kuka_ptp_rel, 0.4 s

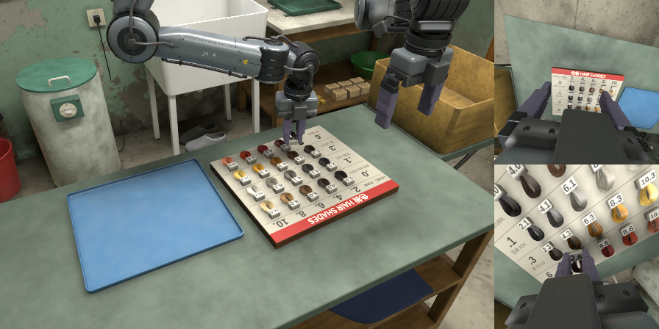R joints -4 19 -70 102 -16 -82 107, 121 5 880, 0 -1 -100, -34 -94 1, 23. L joints 4 0 -30 111 5 -115 26, 389 62 1082, 0 0 -100, 0 -100 0, 94. Torso joints 658. Base. Camera 821 -481 1461, -70 35 -62, 45 89 1

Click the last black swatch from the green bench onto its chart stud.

R: PTP_REL {A1 6.44, A2 -6.28, A3 -9.93, A4 -8.57, A5 -8.47, A6 2.04, A7 -3.69}
R: GRIP(0.1)
L: PTP_REL {A1 0.00, A2 -0.03, A3 -0.02, A4 -0.14, A5 0.01, A6 0.15, A7 0.01}
